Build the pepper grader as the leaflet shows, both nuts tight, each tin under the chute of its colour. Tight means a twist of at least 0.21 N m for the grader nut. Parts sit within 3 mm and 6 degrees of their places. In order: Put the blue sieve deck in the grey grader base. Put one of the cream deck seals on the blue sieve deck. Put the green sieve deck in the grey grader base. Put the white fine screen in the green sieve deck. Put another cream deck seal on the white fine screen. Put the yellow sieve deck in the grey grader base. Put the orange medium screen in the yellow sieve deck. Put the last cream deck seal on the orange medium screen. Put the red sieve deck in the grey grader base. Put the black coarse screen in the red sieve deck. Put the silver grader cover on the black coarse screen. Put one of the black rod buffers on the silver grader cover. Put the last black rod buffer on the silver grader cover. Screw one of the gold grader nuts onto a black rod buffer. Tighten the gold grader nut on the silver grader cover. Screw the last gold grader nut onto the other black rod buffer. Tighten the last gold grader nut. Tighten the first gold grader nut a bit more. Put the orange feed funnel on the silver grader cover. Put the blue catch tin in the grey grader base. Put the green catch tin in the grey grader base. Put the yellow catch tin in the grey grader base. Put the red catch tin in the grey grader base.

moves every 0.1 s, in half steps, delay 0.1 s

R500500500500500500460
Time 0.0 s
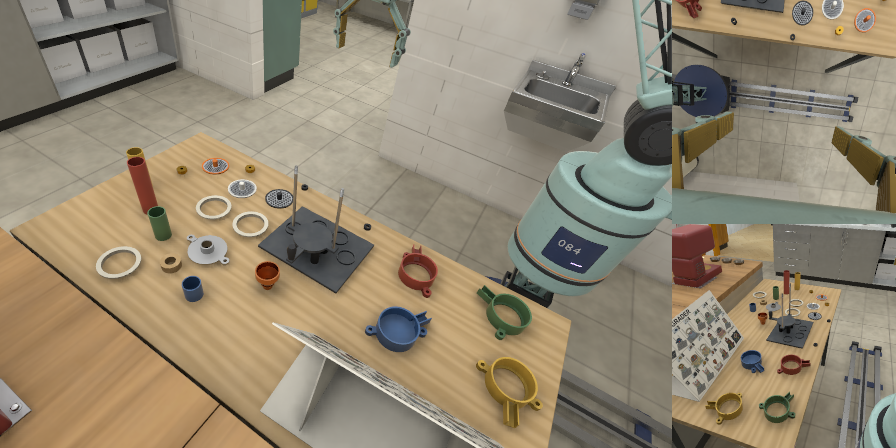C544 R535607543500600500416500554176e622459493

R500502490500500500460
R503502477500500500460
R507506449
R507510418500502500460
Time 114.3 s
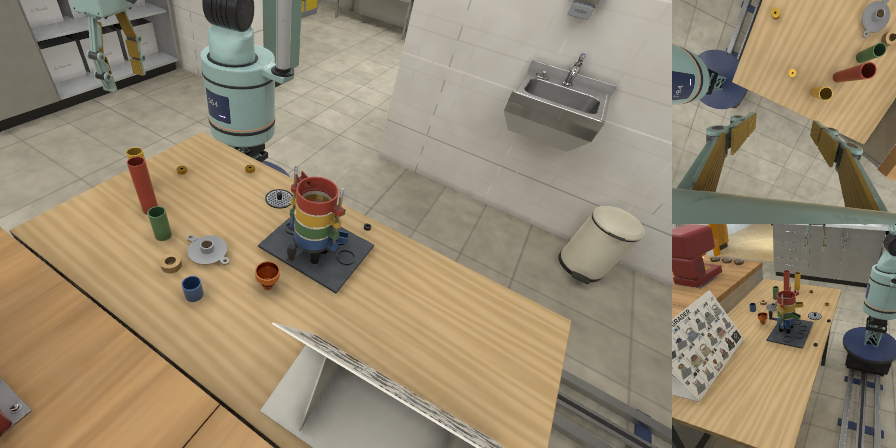C544 R370623500500600500475500403107e398456580

hold
R514504497500500500460
R533508490500500500460
R561516479500500500460
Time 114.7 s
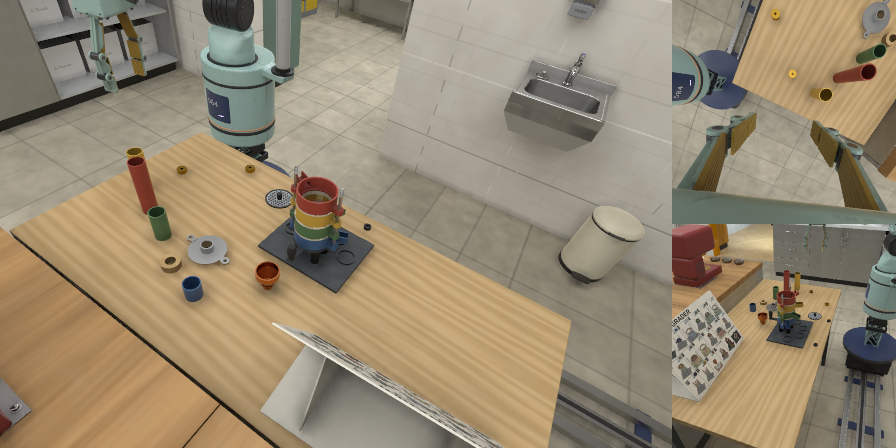C544 R373624499500600500475500403105e399456579

R586524472500500500460
R607532467500500500460
R617534464500500498460
R623534463499500496470
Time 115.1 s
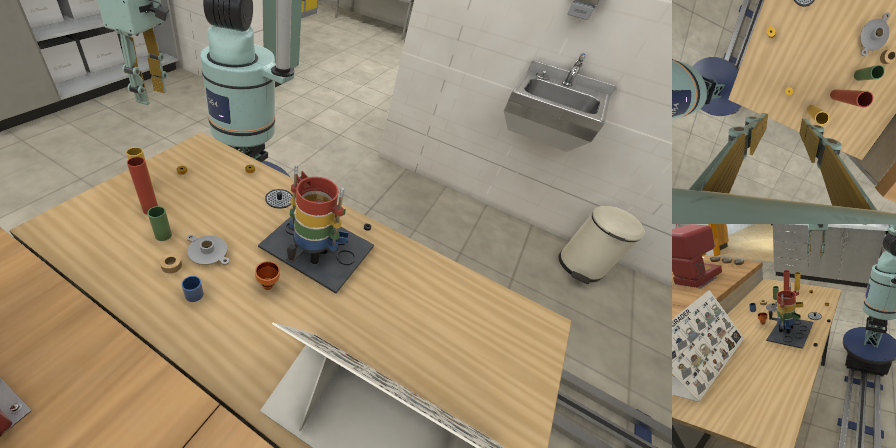C544 R394630492498600500475500403053e407458571

R623534463
R622534461
R620532461
R622534461
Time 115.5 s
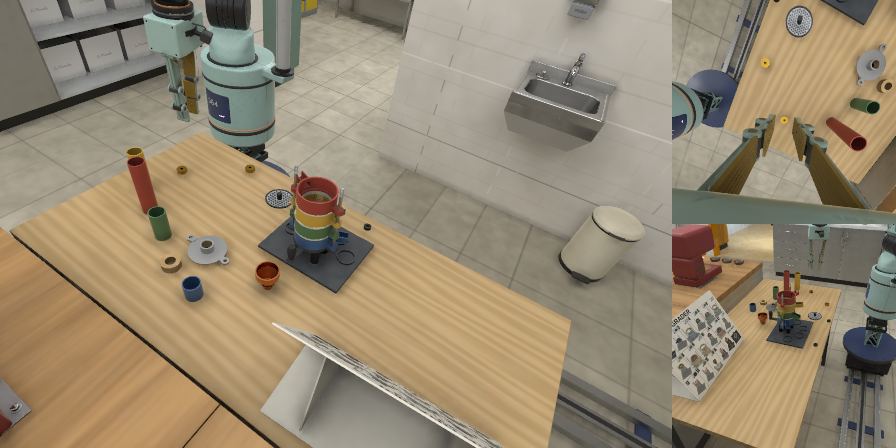C544 R420637484497600501475500403036e419463560

R623534463
R622534461
R623534463
R622534461
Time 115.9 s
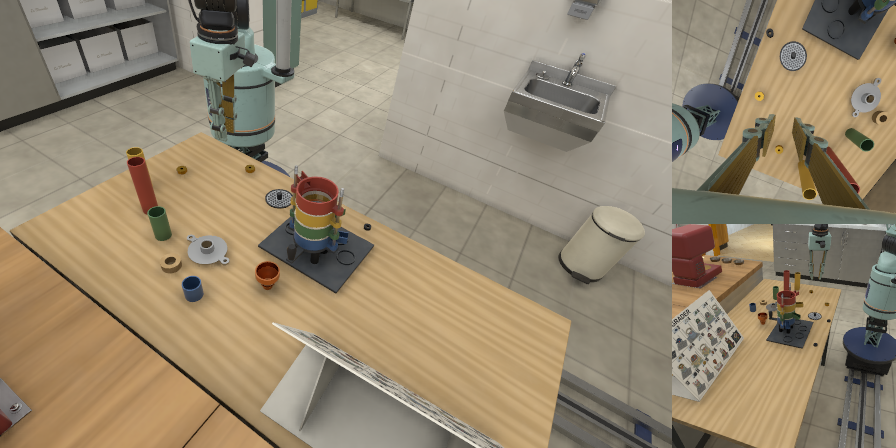C544 R447644476497600501475500403036e432469549

R622534461
R615536465
R604538469
R578536475
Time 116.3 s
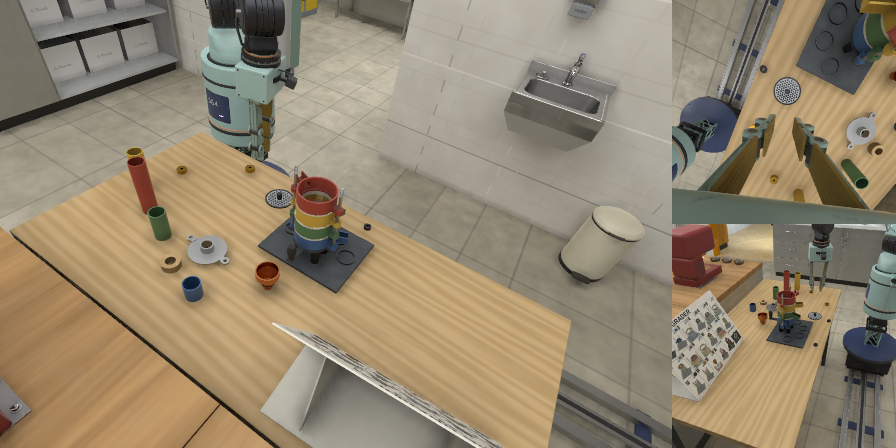C544 R471652469497600501475500403036e447477540

R555534481496498493500
R530530489
R514524497
R504516499
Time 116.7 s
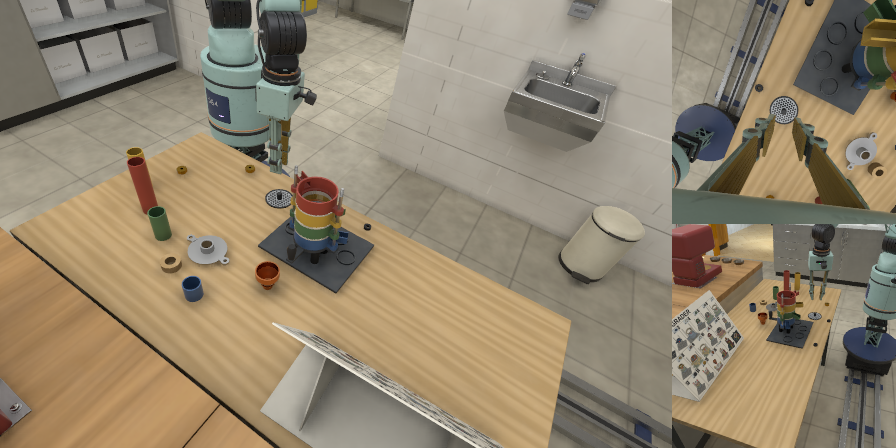C544 R479658467499600500476500403036e452482535

R500508500
R500504498
hold
hold
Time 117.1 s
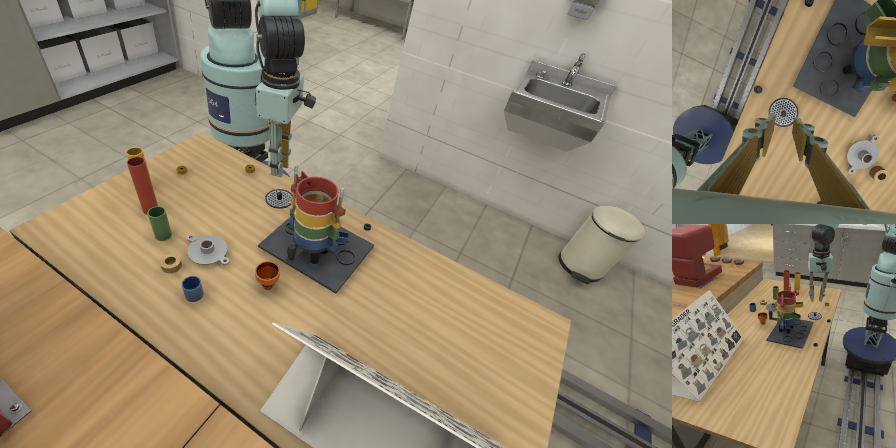C544 R479660466500600500476500403036e452482535

hold
R500510500
R500524500
R500546500
R500560500
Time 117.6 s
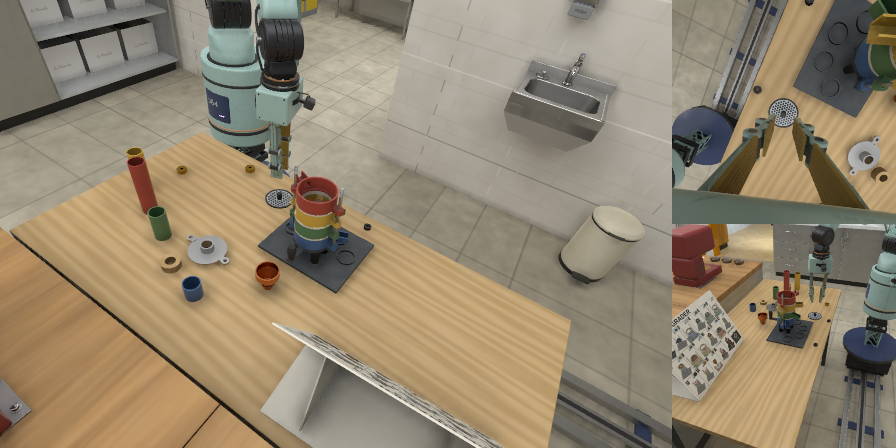C544 R479663466500600500476500403036e453485532

R500568500
R500566500
R500558500
R499546502
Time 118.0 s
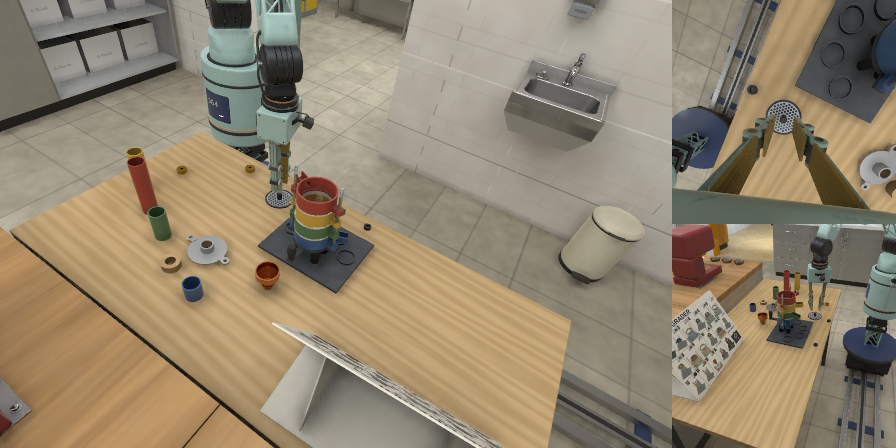C544 R479677466500600500476500403036e457493523

R500530502
R500520500
R500514498
R500508500
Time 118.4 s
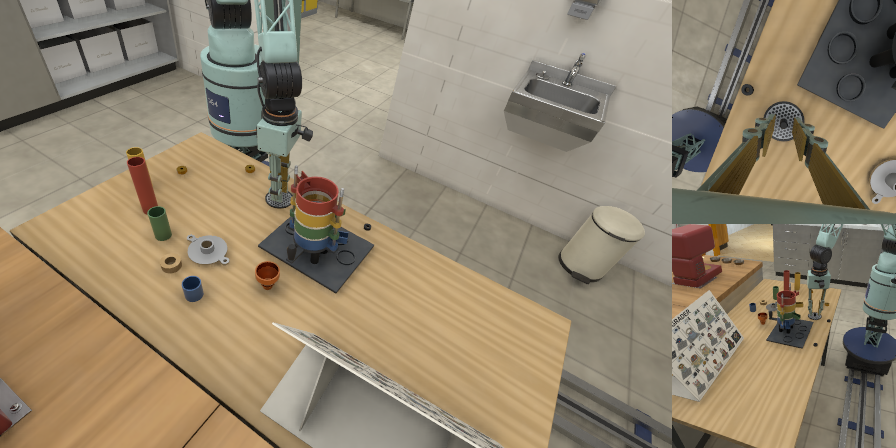C544 R479684466500600500476500403036e458497520

R500504500
hold
hold
R500500500500500500471
hold
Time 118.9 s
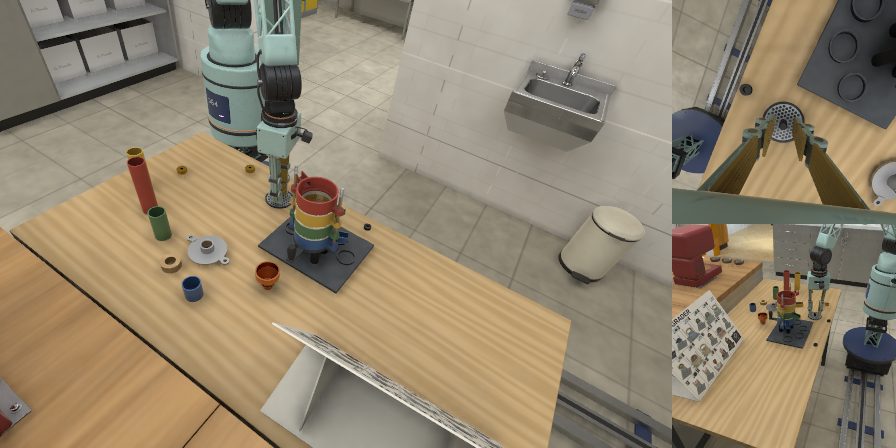C544 R479685466500600499476500403036e458497520

hold
hold
hold
hold
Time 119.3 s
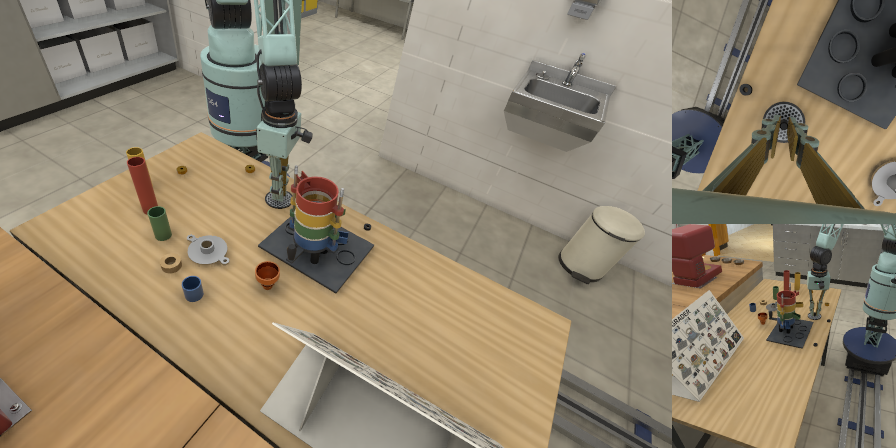C544 R479685466500600499476500403014e458497520

hold
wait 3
R500486500
R501468498
R504440493
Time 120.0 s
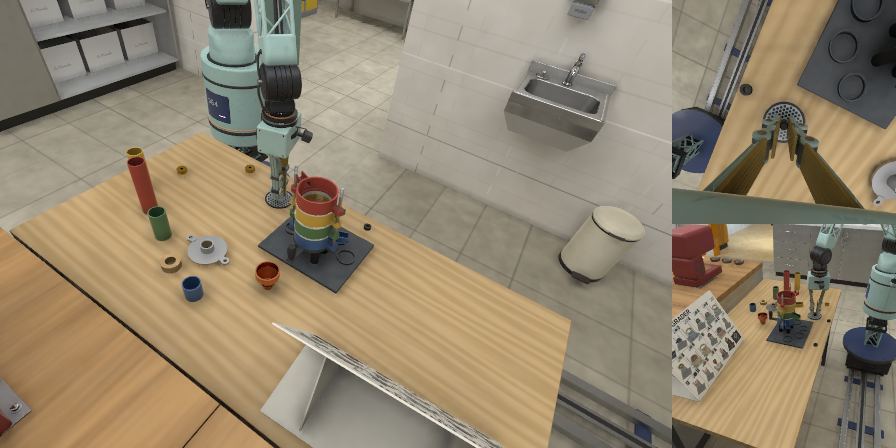C544 R479683466500600499476500403014e457495522

R508416484
R513396476
R517386467
R519384459
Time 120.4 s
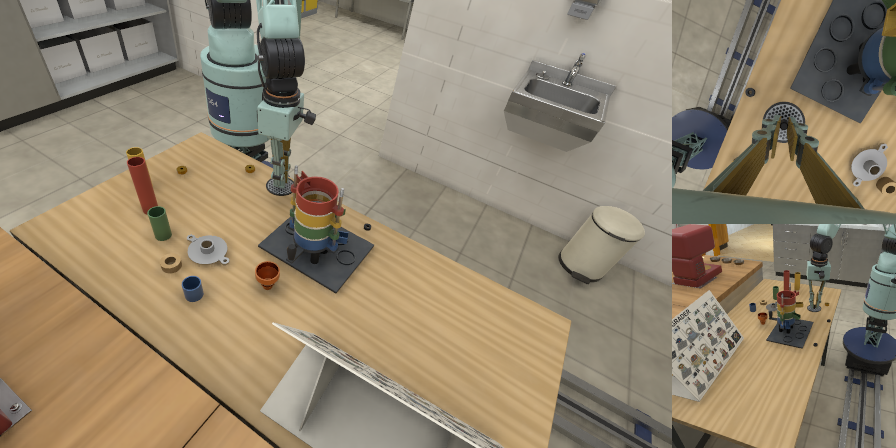C544 R481664462501600499476499403014e453485532

R520386456
R520386456
R522386456
R523388451
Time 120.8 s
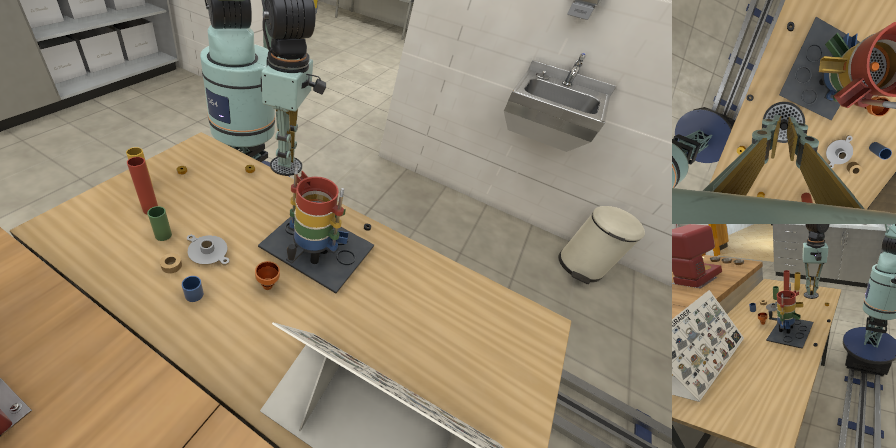C544 R486639453500600499476499403014e451479539

R526392447
R530402437
R537418423
R547454405
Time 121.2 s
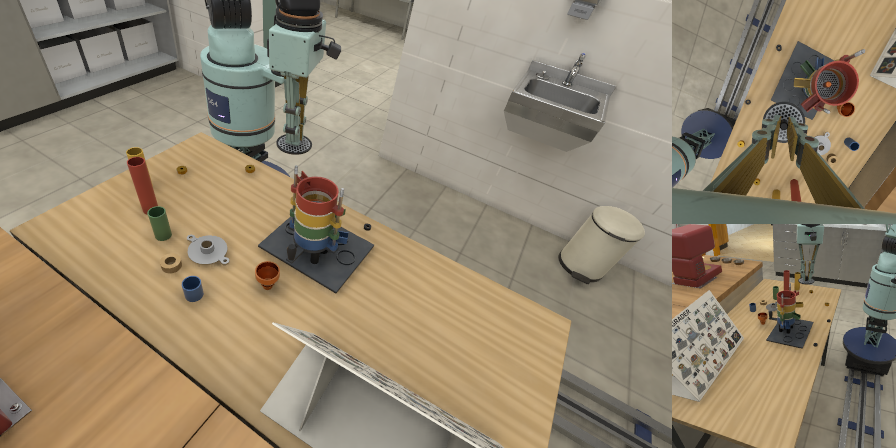C544 R492616441500600500476500403014e452480538

R553488393
R553518395
R544530409
R529542442
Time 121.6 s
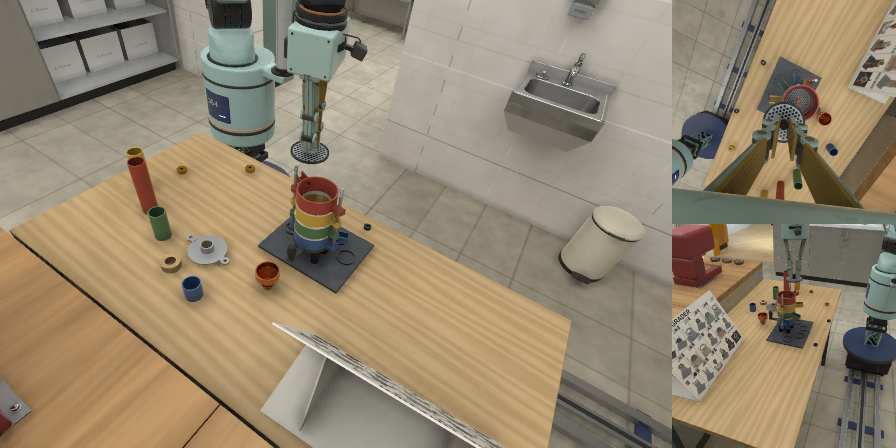C544 R503613421499600502476502403014e460496521

R517548469
R507542488
R503528495
R500518500
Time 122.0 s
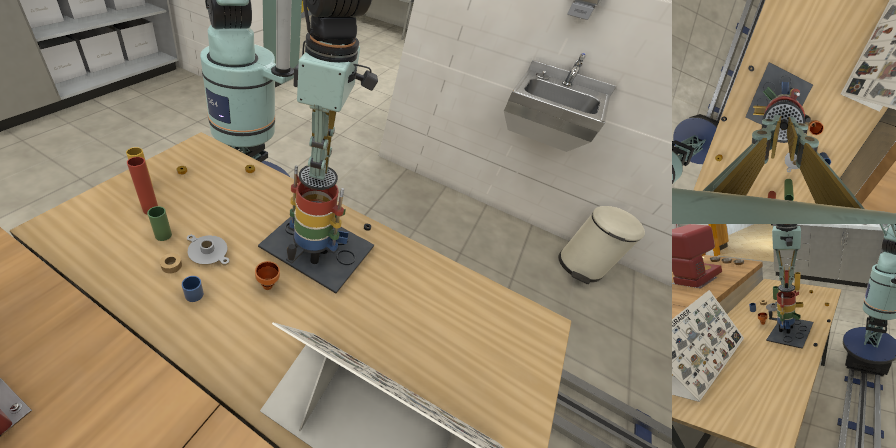C544 R506622414500600500476500403014e462501518

R500510500
hold
hold
R500502500
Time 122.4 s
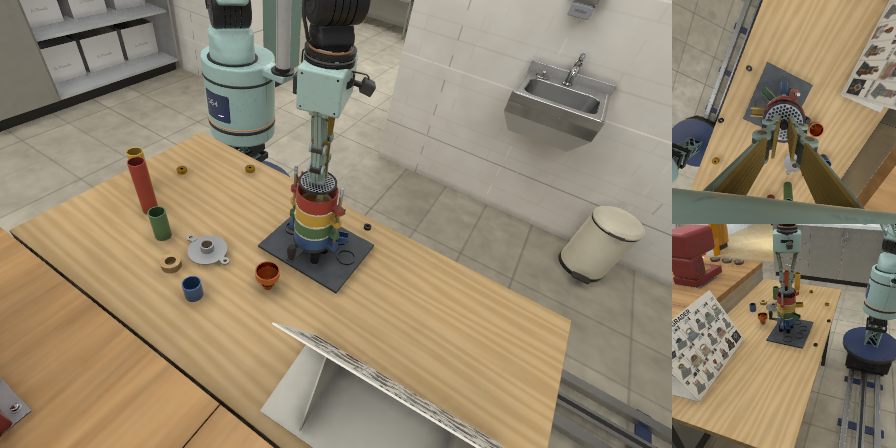C544 R506624414500600499476500403014e462501517

hold
hold
hold
R502508500
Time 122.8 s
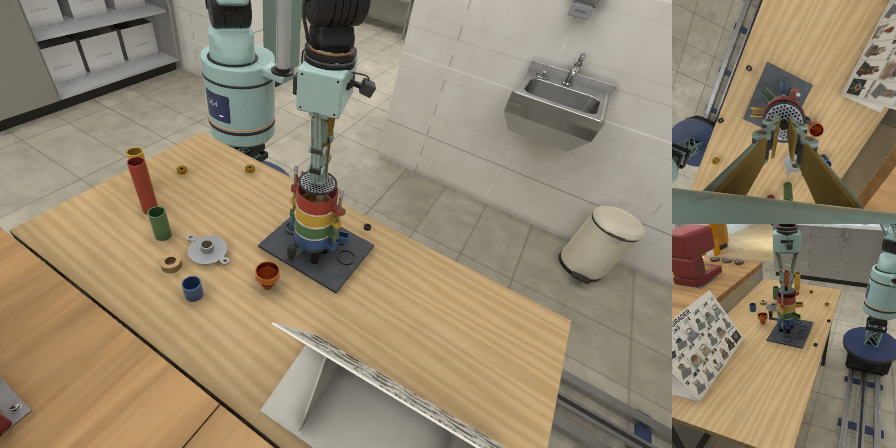C544 R506624414500600499476500403014e462501517

R502518501
R502528501
R500530500
R500530500
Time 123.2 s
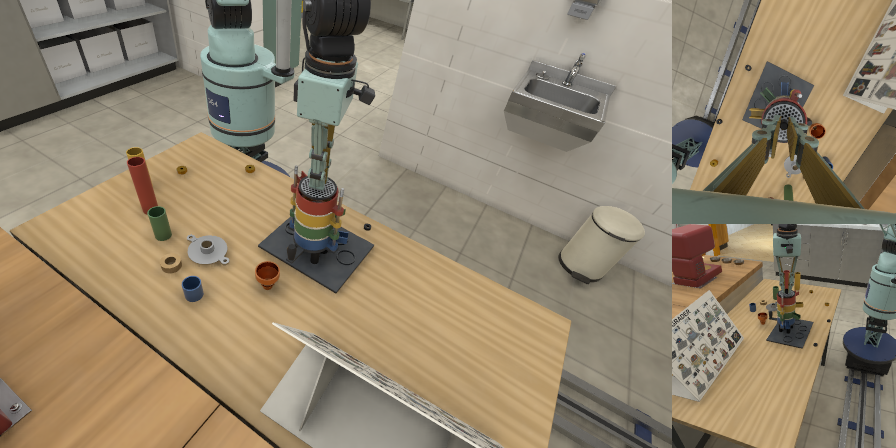C544 R506629414500600500476500403014e463503516

R500530500
R500526500
R500522500
R500514500
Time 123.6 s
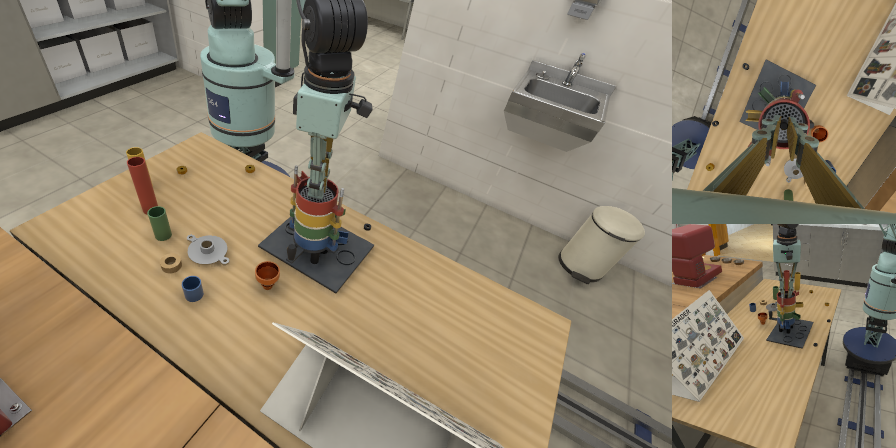C544 R506635414500600500476500403014e463504515

R500508500
R500504500
hold
hold
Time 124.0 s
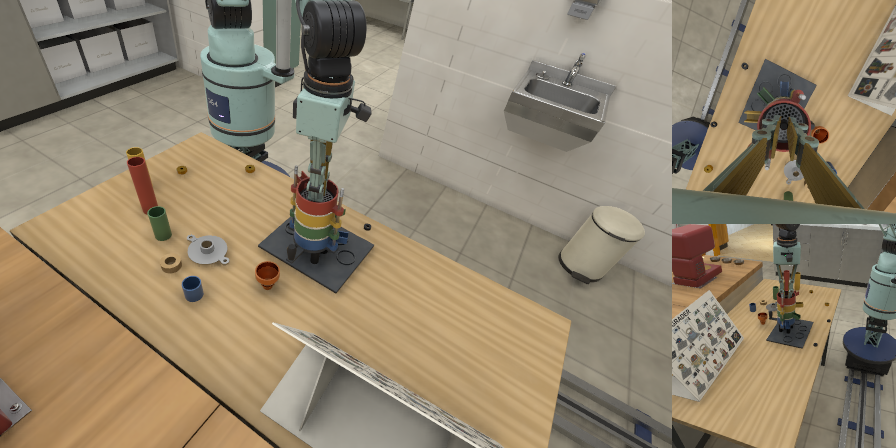C544 R506636414500600499476500403014e463505514

hold
R500500500500500500515
hold
hold
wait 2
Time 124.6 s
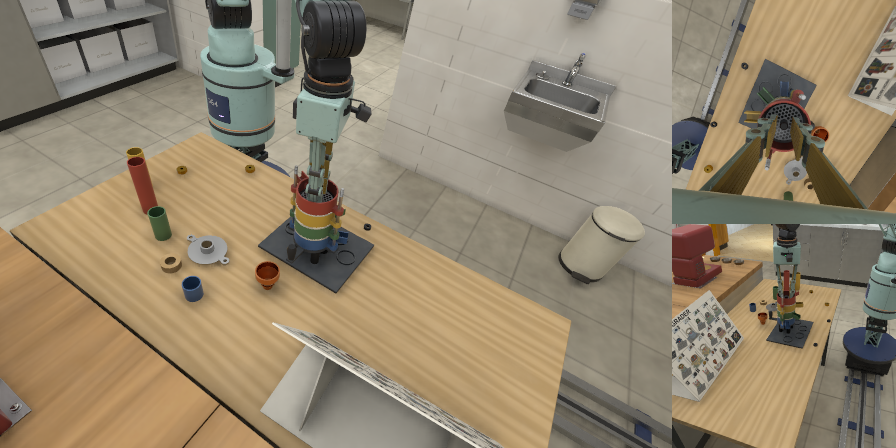C544 R506636414500600499476500403029e463505514

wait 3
R500486500500500500503
R500470500
R500440500
R494420499
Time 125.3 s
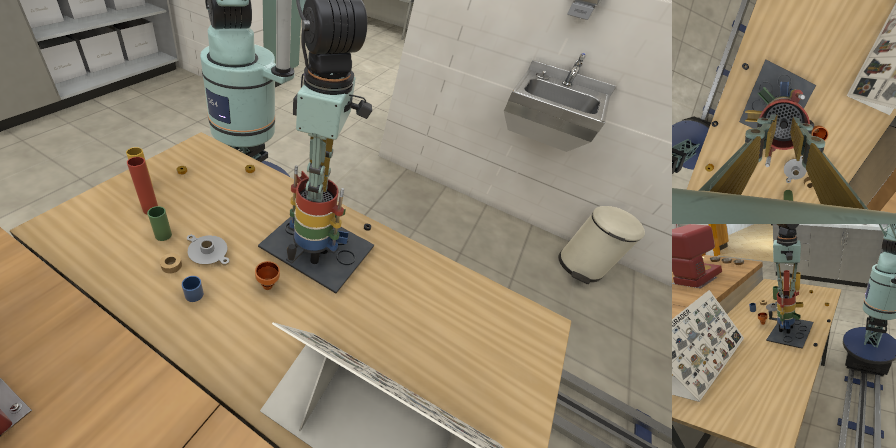C544 R506632414500600499476499403029e463502516

R471412501
R446424496
R412458494
R389494493
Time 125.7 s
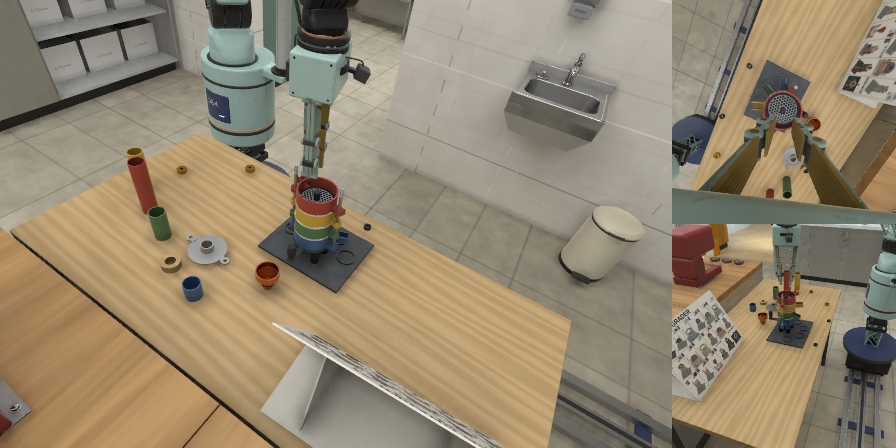C544 R498615414500600499476499403032e455495520

R387534492
R398560493
R408582493
R414590493
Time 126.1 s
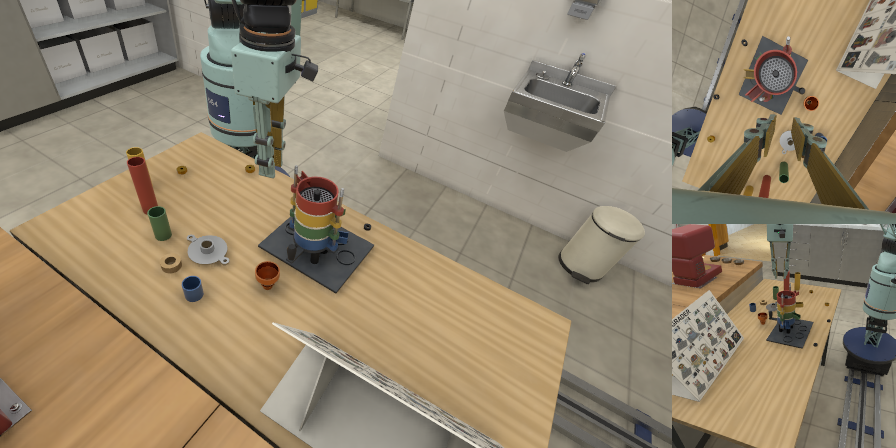C544 R475623412501600499476500403032e444495517

R417590495
R419590495
R417590495
R421592494
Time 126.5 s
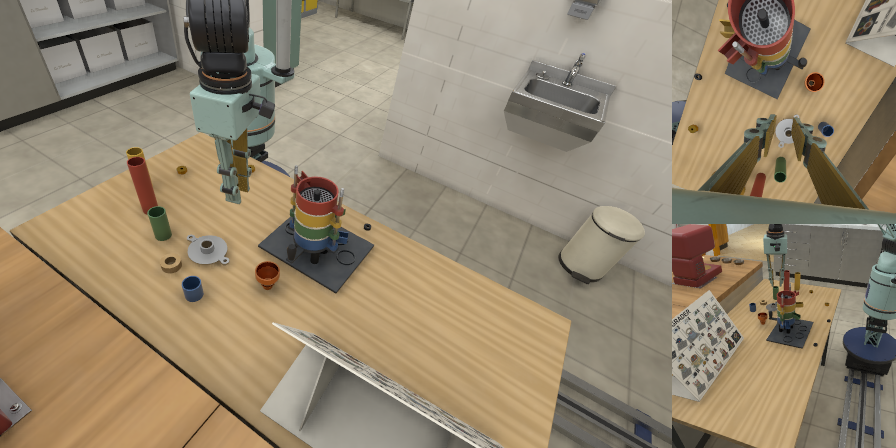C544 R457643410501600500476500403032e436501510

R427584497
R437580496
R456564498
R473550498
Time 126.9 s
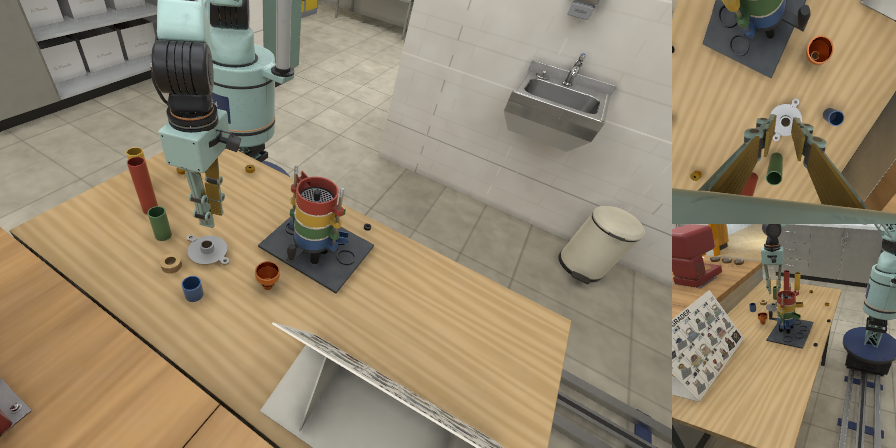C544 R442661409501600500476501403032e429507503

R487534499
R494522499
R496514501
R498508500
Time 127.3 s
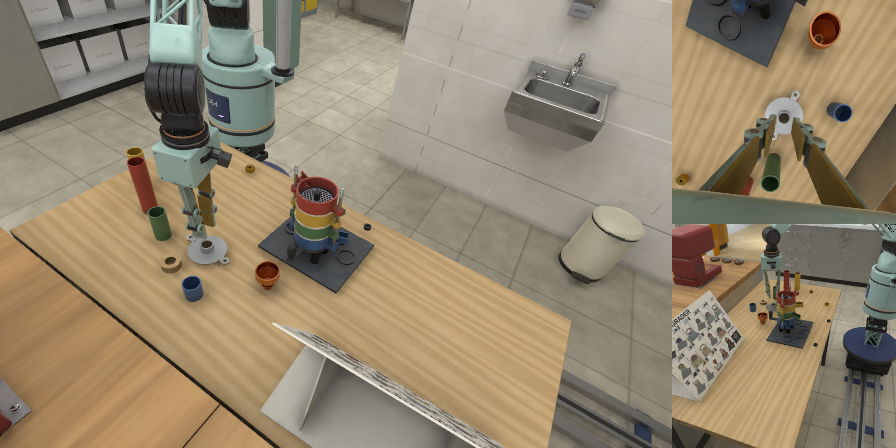C544 R440668409501600500476500403032e429510501

R500506500
hold
hold
hold
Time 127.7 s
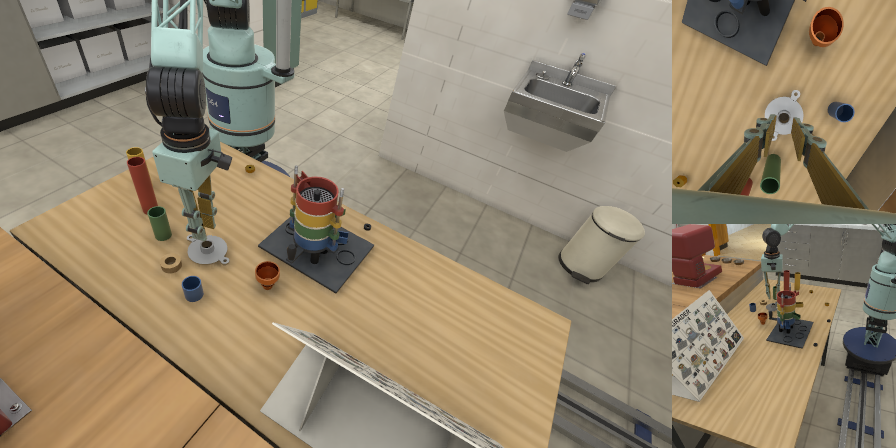C544 R440669409500600499476500403032e429510501

R500510500500500500522
R500522500
R500530500
R500530500
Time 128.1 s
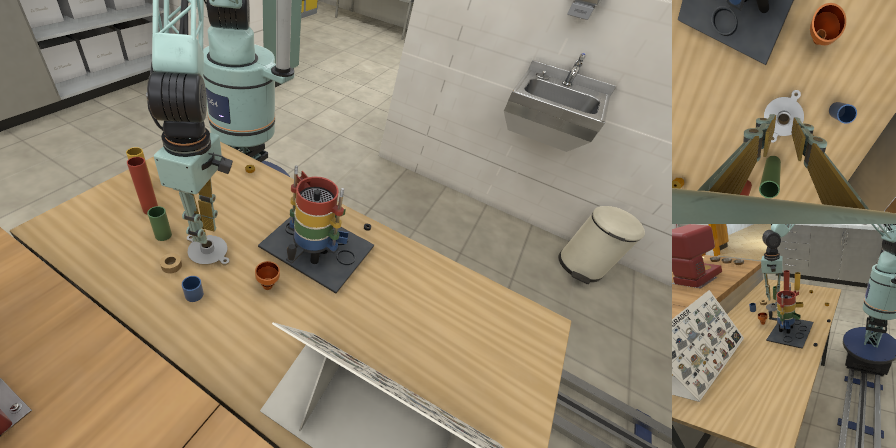C544 R440673409500600500476500403045e429512499

R500536500
R500544500
R500540500
R500528500500500500500
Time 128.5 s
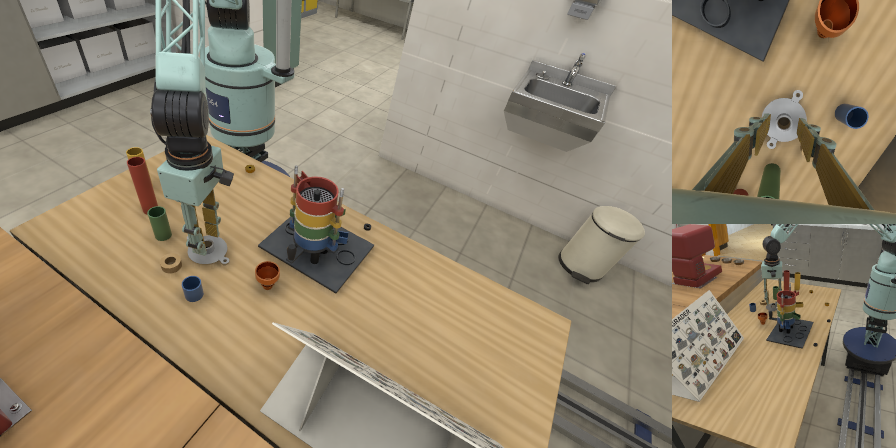C544 R440681409500600500476500403054e430517496

R500516500
R500510500
R500504500
hold
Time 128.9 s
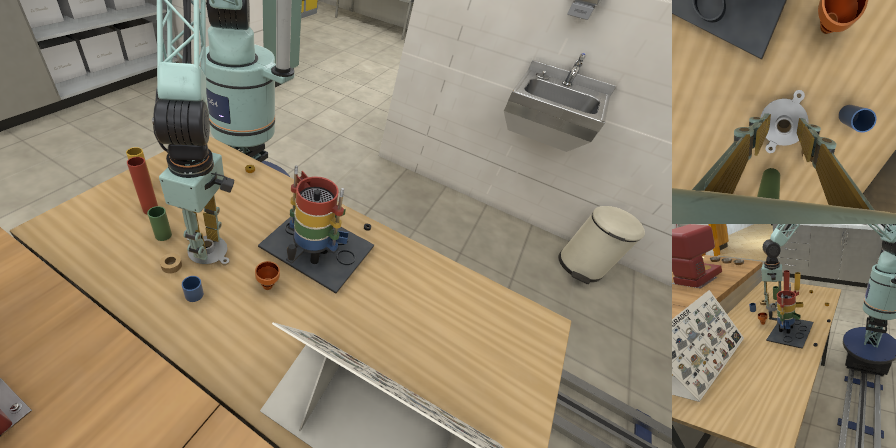C544 R440684409500600500476500403054e430518495

hold
hold
R500500500500500500466
hold
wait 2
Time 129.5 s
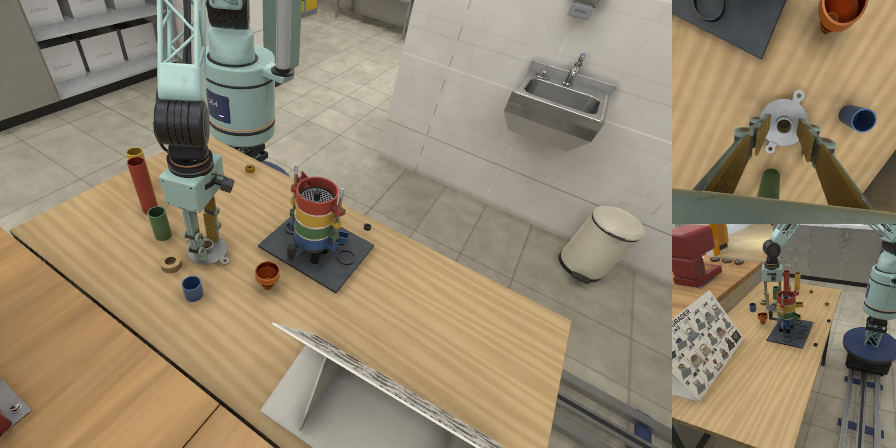C544 R440684409500600500476500403043e430518495

hold
hold
hold
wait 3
R502488500
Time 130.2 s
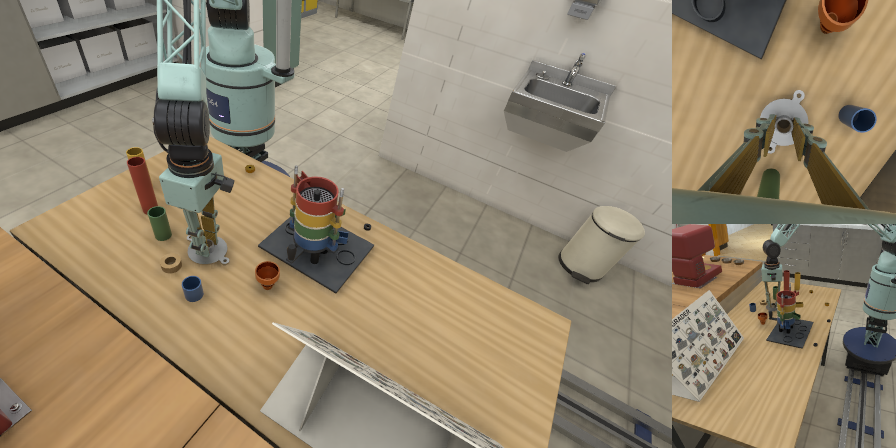C544 R440684409500600500476500403032e430518495

R504470501
R511442502
R521420501
R537402501
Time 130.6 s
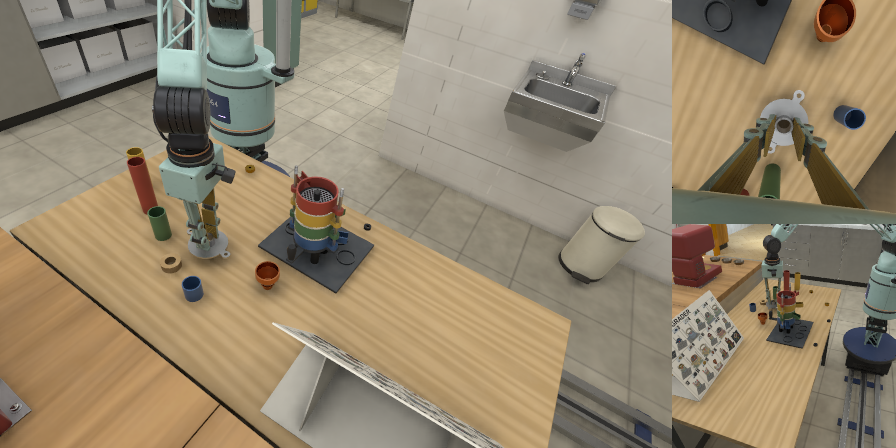C544 R442673409501600499476499403032e431512500

R552396502
R561396504
R564396503
R567398505
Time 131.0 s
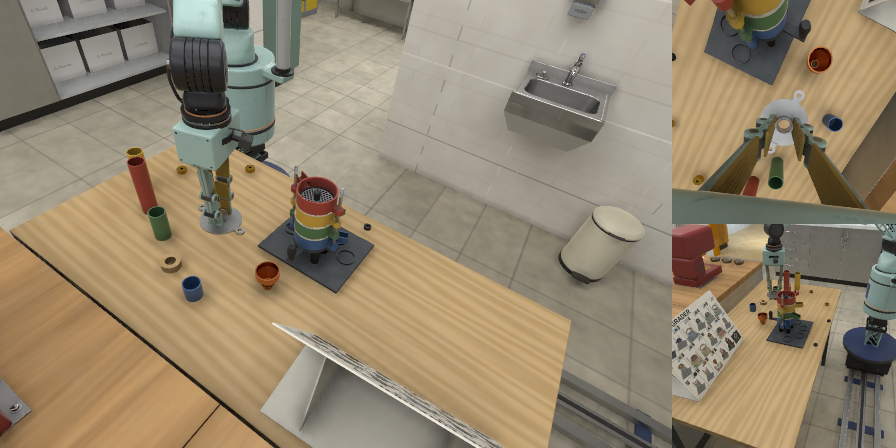C544 R454650410500600499476499403032e436502509

R566398503502498500500
R566398503
R566398503
R571404504
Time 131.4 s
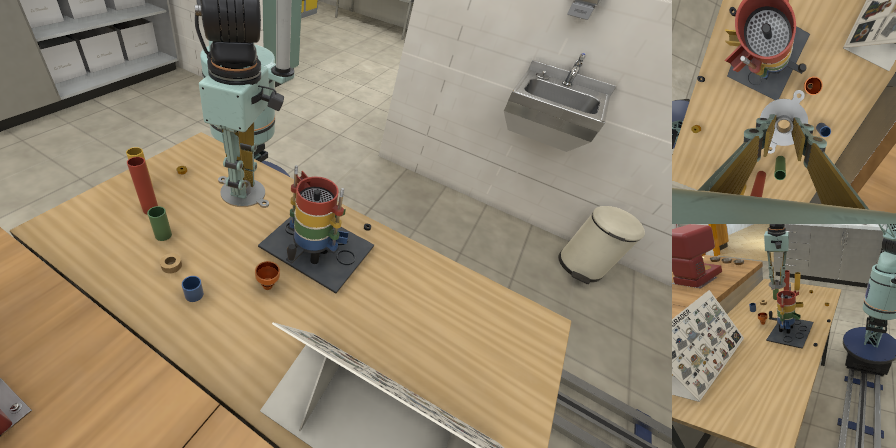C544 R468628411499600499476499403032e443495517

R579410504
R591424503502498500500
R602444505
R602466505
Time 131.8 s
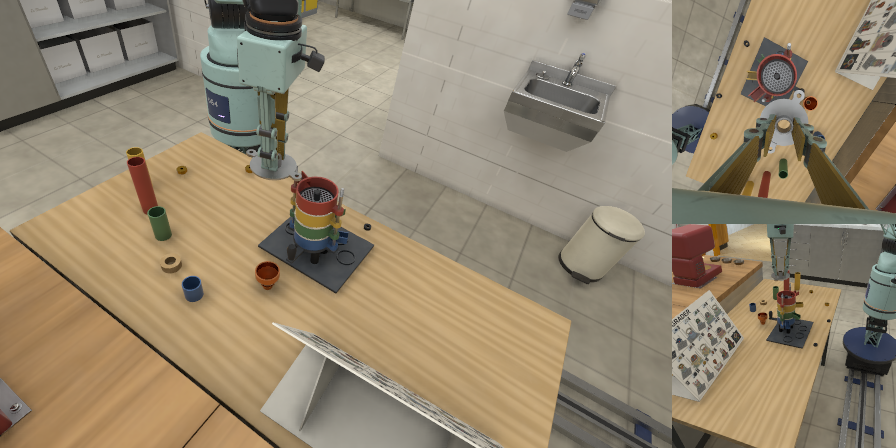C544 R487611413499600500477500403032e451494520

R596486504501498498500
R577502504
R556510503
R531516503
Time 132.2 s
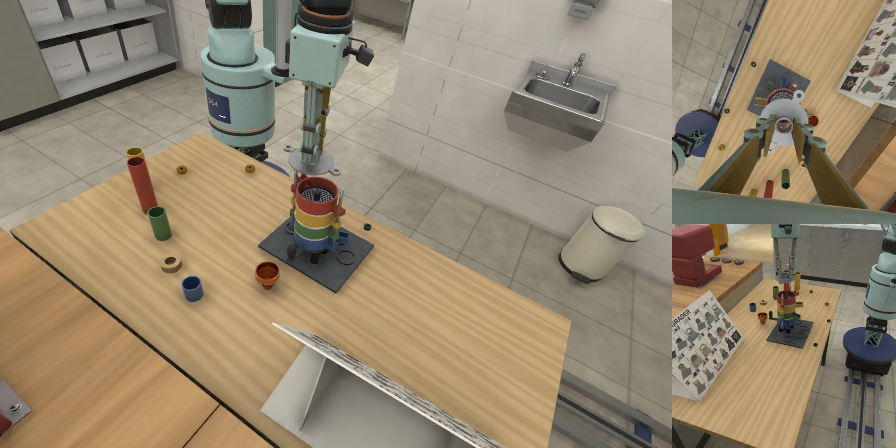C544 R504610414499600501478501402032e460498519

R516518500
R506514499
R502506500
R500502500
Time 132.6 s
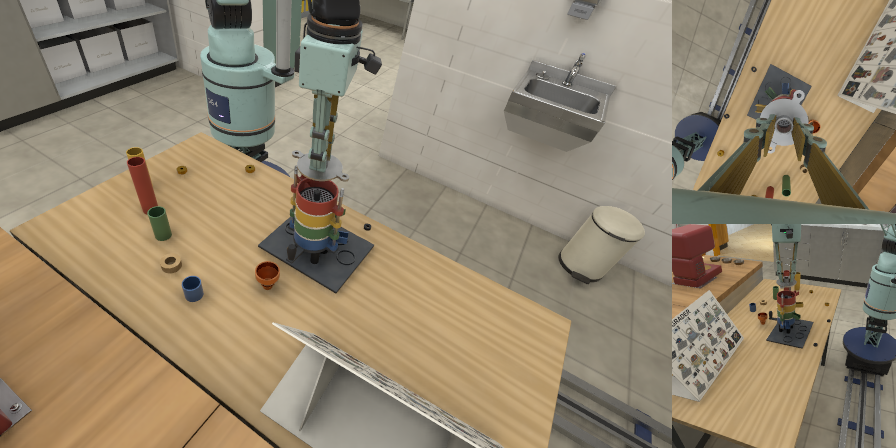C544 R506613414500600501478501402032e461499519

hold
R500500500
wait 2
R500510500
R500518502
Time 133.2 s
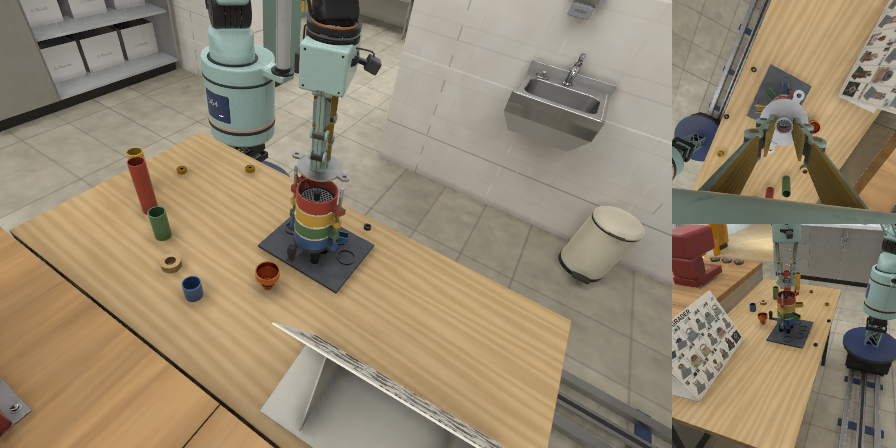C544 R506614414500600501478501402032e461499519

R500522502
R500516502
R500514500498500499500
R500516500
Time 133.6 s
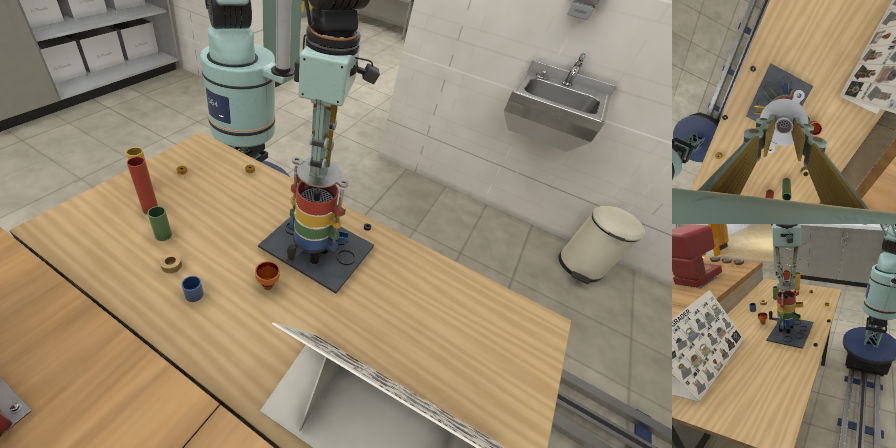C544 R506618414500600500478500402032e462500518

R500516500
R500520498
R500528500
R500534500
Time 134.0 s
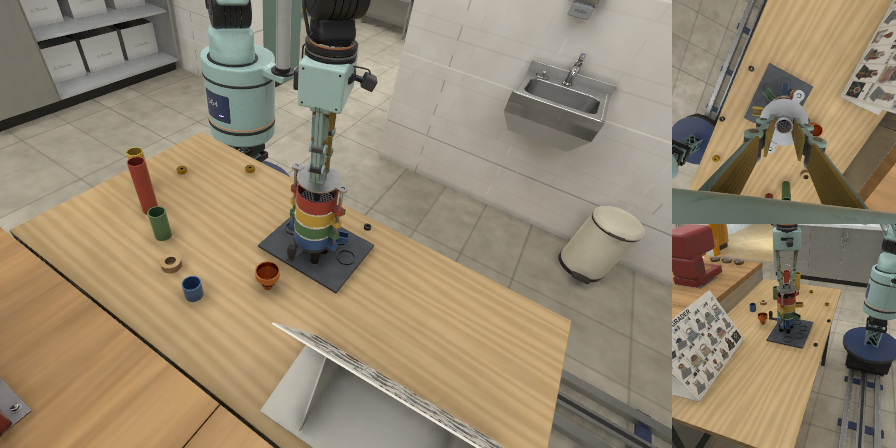C544 R506623414501600500478500402032e462501517

R500532500
R500522500
R500514502
R500506500
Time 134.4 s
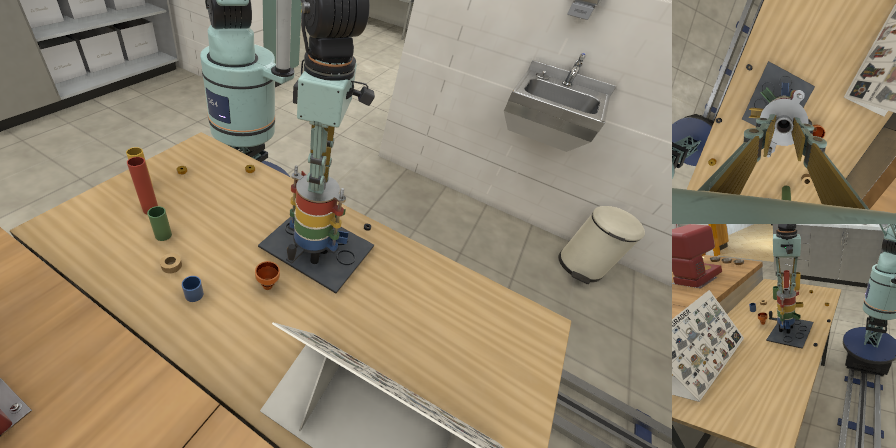C544 R506628414501600500478500402032e462502516

R500502500
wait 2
R500502500500500500515
R500502500500500500512
hold
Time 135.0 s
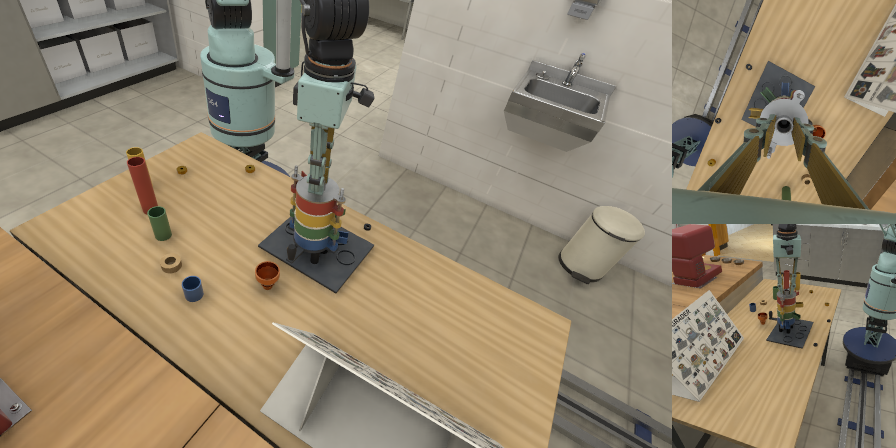C544 R506629414501600500478500402036e463503516

hold
hold
hold
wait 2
R500484500
